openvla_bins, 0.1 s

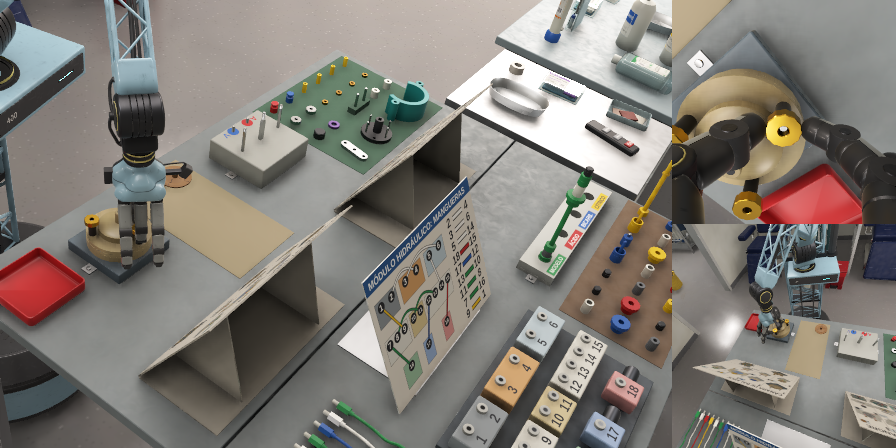R -403 3 1589, -17 73 67, 25 69 -68, 27, tips 0 -26 175, 30 94 177, 0 24 178, -30 95 176. Base. Camera 1239, 18 -72 -67

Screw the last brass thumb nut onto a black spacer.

129 122 122 128 128 128 45 128 127 128 128 128 128 128 129 128 128 128 128 128 128 128
